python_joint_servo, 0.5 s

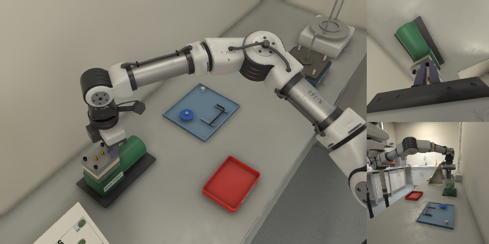R joints 19 108 -102 75 111 -84 164, 817 189 144, -1 0 -100, -93 36 0, 9. Torso joints 607. Base. Camera 379 533 866, 36 -55 -75, -82 -57 3
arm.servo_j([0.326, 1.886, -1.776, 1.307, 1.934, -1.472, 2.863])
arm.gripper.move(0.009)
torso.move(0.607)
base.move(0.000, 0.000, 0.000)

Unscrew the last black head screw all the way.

arm.servo_j([0.332, 1.825, -1.694, 1.302, 1.851, -1.539, 1.894])
arm.gripper.move(0.000)
